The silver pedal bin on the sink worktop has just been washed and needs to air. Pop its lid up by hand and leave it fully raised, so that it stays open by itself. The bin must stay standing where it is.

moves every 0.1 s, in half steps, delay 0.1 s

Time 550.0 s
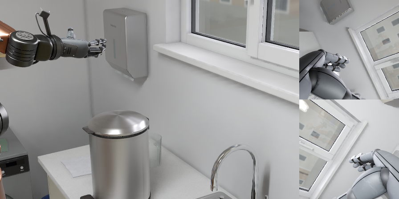C519 R455563577521489597592536484081t513490603i518589604m503590605r489590602e355540568 L347564662595483475470459414080t513510603i518411604m503411605r489410602e272538583

hold
R503502503498498501500
R507508510496494501500
R514518521491488505500
R524528533487484506500
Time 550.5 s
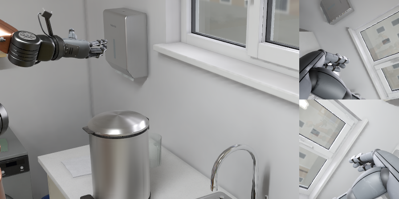C519 R456564578518491598592536487081t513490603i518589604m503590605r489590602e356539567 L347564663595482475470459414080t513510603i518411604m503411605r489410602e272538583

R529538544483478507500
R534546553479474508500e565480481
R535552559477472509500e572484482
R535554563477472507500e575486479
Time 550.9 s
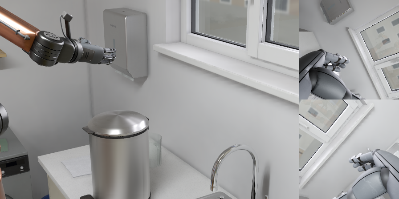C519 R462573589501505600591541497081t513490603i518589604m503590605r489590602e367535563 L347564662595483475470459414080t513510603i518411604m503411605r489410602e272538583

R531556566476472505500e574490477
R530558568478472502500e579494477
R527562571477472500500e581500477
R525564574477472498500e584506474
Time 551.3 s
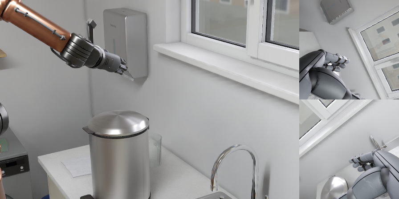C519 R468587603479521595589544510081t513490603i518589604m503590605r489590602e384533558 L347564663595483475470459414080t513510603i518411604m503411605r489410602e272538583

R521566575476472496500
R518568576477474494500
R512570578478474490500
R507572575480476487500
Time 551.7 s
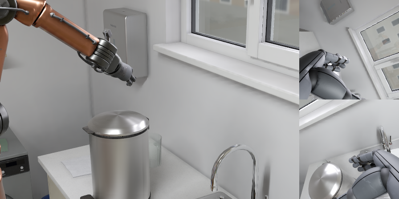C519 R472602620461538584587544521081t513490603i518589604m503590605r489590602e403535551 L347564663595483475470459414080t513510603i518411604m503411605r489410602e272538583

R504574572482478482500
R500574573487482477500
R494574573488486472500
R485574571489490468500
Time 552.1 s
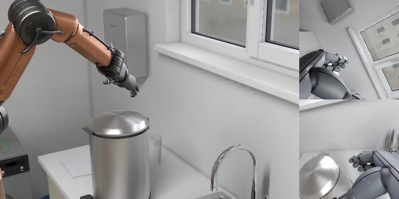C519 R472619635455554571589534531081t513490603i518589604m503590605r489590602e426545544 L347564662595483475470459414080t513510603i518411604m503411605r489410602e272538583

R478572562492492465500
R473568549494494464500
R471562537496496464500
R471556529500496463500
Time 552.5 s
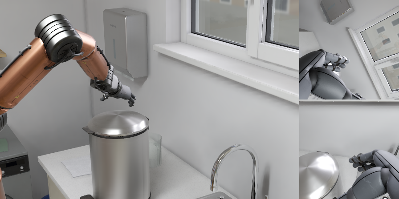C519 R468635648466568565593513535081t513490603i518589604m503590605r489590602e441557546 L347564663595483475470459414080t513510603i518411604m503411605r489410602e272538583

R469552523502496464500
R468548518502494464500
R466548514504494462500
R465548510504496463500
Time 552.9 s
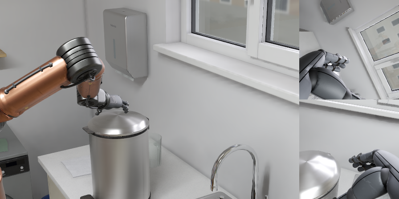C519 R461646653483574565591487539081t513490603i518589604m503590605r489590602e452572548 L347564662595483475470459414080t513510603i518411604m503411605r489410602e272538583

R466546505504496463500
R465546502504494463500
R462546498502494464500
R462546496502496464500
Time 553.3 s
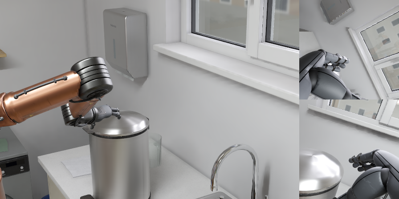C519 R454656654501575566582461542081t513490603i518589604m503590605r489590602e459586554 L347564663595483475470459414080t513510603i518411604m503411605r489410602e272538583

R459546495502496464500
R457546494500496463500
R456546492500498463500
R455550490500498463500
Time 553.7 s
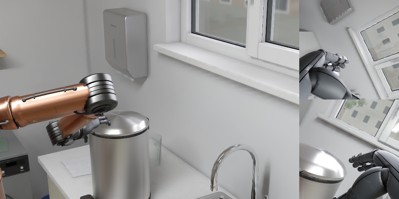C519 R447665653517572567569443544081t513490603i518589604m503590605r489590602e461600564 L347564663595483475470459414080t513510603i518411604m503411605r489410602e272538583

R454554492498498463500
R455554494496498464500
R458552498496498466500e481572549
R463550500498498470500
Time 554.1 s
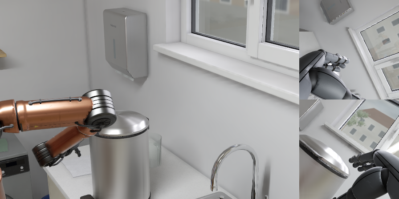C519 R436677651537565567547425547081t513490603i518589604m503590605r489590602e459616576 L347564663595483475470459414080t513510603i518411604m503411605r489410602e272538583

R471540502500498477500
R482526501499498484500
R490512501
R496504501499500496500
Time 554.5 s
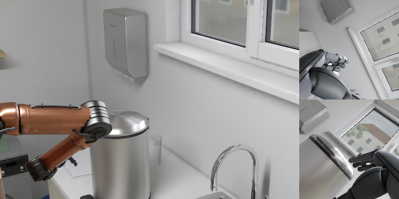C519 R431685651546559567534419548081t513490603i518589604m503590605r489590602e455627584 L347564663595483475470459414080t513510603i518411604m503411605r489410602e272538583

hold
hold
R497506511
R492514523
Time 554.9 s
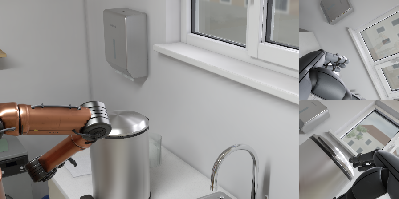C519 R431685652546558566533419548081t513490603i518589604m503590605r489590602e454628585 L347564663595483475470459414080t513510603i518411604m503411605r489410602e272538583

R484522540
R482528553
R482530559
R486524560
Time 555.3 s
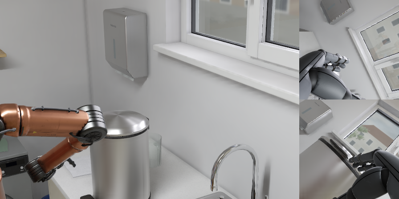C519 R427690661546558567533419548081t513490603i518589604m503590605r489590602e450633590 L347564663595483475470459414080t513510603i518411604m503411605r489410602e272538583

R493514556
R500508550
R504502543
R504496536
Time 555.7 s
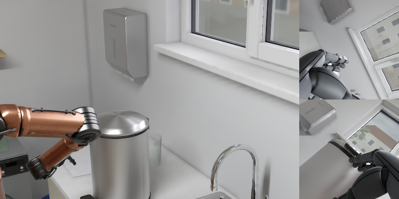C519 R426694673546558567533419548081t513490603i518589604m503590605r489590602e445636597 L347564663595483475470459414080t513510603i518411604m503411605r489410602e272538583

R504490528e497498505
R503482518
R502472508
R501462502
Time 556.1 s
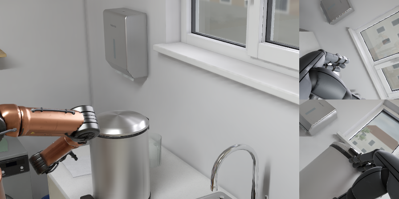C519 R427691678546559566533419548081t513490603i518589604m503589605r489590602e444636598 L347564663595483475470459414080t513510603i518411604m503411605r489410602e272538583

R502450501
R507436504
R517422510m500502500
R527410515501500502500e522432483
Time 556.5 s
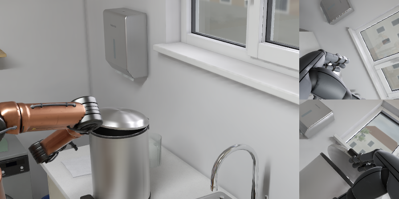C519 R428679679546559567533419548081t513490603i518589604m503589606r490590602e446628598 L347564663595483475470459414080t513510603i518411604m503411605r489410602e272538583

R539406520499500502500m500502499e523428477
R546408524e518424476
R549410527498498501500e514424475
R554412528496498501500m499502500e512426470
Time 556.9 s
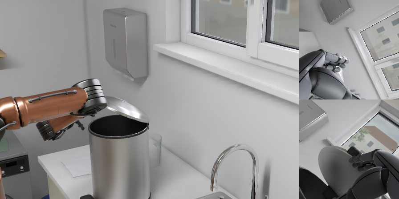C519 R435662683546559566534420549081t513490603i518589604m504589605r489590602e451612594 L347564663595483475470459414080t513510603i518411604m503411605r489410602e272538583

R558416529497498503500
R561420532497498503500m500500501
R566426535497498503500m500499500
R571434538r500503499
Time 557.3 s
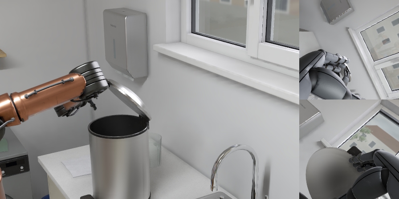C519 R450642691544562565535422552081t513490603i518589604m503591605r490588603e452597588 L347564663595483475470459414080t513510603i518411604m503411605r489410602e272538583

R577442543498498501500
R582450545496498501500r499504499e498488499
R581462543
R579472542499500502500
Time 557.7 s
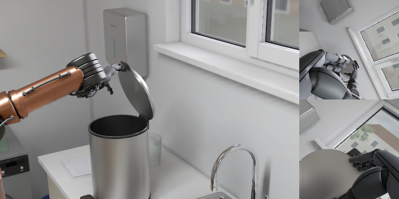C519 R467631701542564564535423554081t513490603i518589604m503590605r490590602e451591586 L347564663595483475470459414080t513510603i518411604m503411605r489410602e272538583

R569482538
R559490533
R546496524
R532498518r500499500
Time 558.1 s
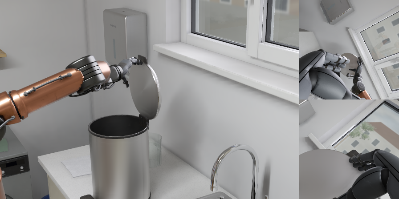C519 R481628709542565564536424554081t513490603i518589604m503590605r489592602e450593590 L347564663595483475470459414080t513510603i518411604m503411605r489410602e272538583

hold
R502500501
L499498498
hold
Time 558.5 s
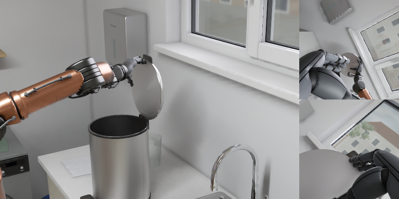C519 R484628710542565564536424554081t513490603i518589604m503590605r489591602e449595593 L347564663595483475470459414080t513510603i518411604m503411605r489410602e272538583

R500498500
hold
R498500499
R491500492
R484498482
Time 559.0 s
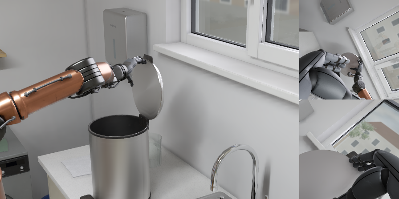C519 R484628710542565564536424554081t513490603i518589604m503590605r489591602e449595593 L347564663595483475470459414080t513510603i518411604m503411605r489410602e272538583

R472498468
R462498455e516478460
R448500442
R441500434
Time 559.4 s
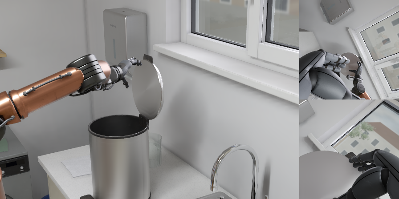C519 R478628704542565564536424554081t513490603i518589604m503590605r489591602e451592587 L347564663595483475470459414080t513510603i518411604m503411605r489410602e272538583

R437498431
R437500431
R437502431e501466460
R437502431e500472465
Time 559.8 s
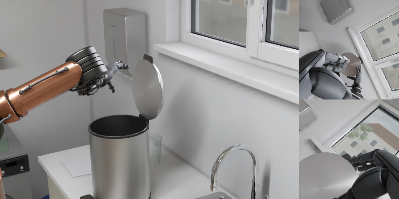C519 R465627689542565564536424554081t513490603i518589604m503590605r489591602e453583578 L347564662595483475470459414080t513510603i518411604m503411605r489410602e272538583

R445500439e498476471
R455500451e498478478
R467500466e496484487
R479500479e499490490
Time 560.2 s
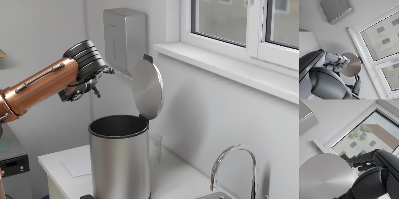C519 R453628676542565564536424554081t513490603i518589604m503590605r489591602e452578571 L347564662595483475470459414080t513510603i518411604m503411605r489410602e272538583

R490500488
hold
R500500500
hold
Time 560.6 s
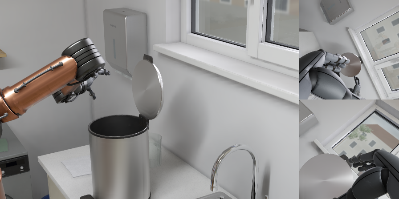C519 R450628673542565564536424554081t513490603i518589604m503590605r489591602e452577570 L347564663595483475470459414080t513510603i518411604m503411605r489410602e272538583

hold
hold
hold
hold
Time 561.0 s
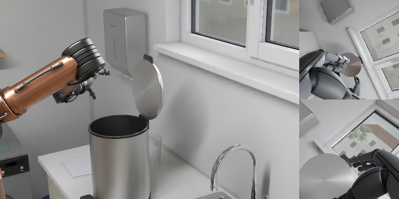C519 R450628673542565564536424554081t513490603i518589604m503590605r489591602e452577570 L347564663595483475470459414080t513510603i518411604m503411605r489410602e272538583

hold
hold
hold
hold
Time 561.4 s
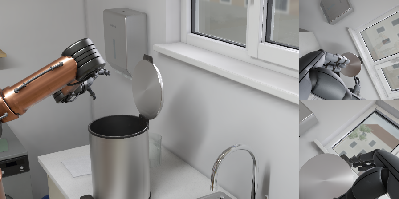C519 R450628673542565564536424554081t513490603i518589604m503590605r489591602e452577570 L347564663595483475470459414080t513510603i518411604m503411605r489410602e272538583

done
